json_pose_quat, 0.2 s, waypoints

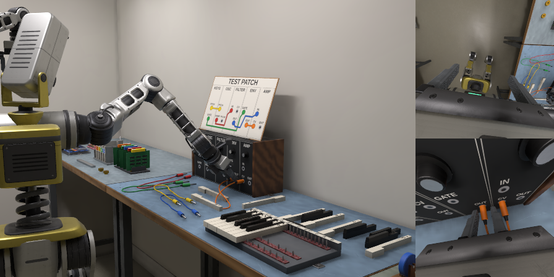R 117 -746 59, 14 -68 -72, -98 -19 -1, 28. L 341 -4 464, 0 0 -100, 0 -100 0, 110. Base. Camera -1470 33 495, 91 -39 -16, -39 -92 0
{"right": {"position": [0.117, -0.746, 0.059], "rotation": [0.235, 0.712, -0.593, 0.294], "gripper": 0.028}, "left": {"position": [0.341, -0.004, 0.464], "rotation": [0.000, 1.000, 0.000, 0.000], "gripper": 0.110}, "base": [0.000, 0.000, 0.000]}

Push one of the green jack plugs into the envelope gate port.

{"right": {"position": [0.118, -0.742, 0.064]}, "left": {"position": [0.342, -0.004, 0.464]}}
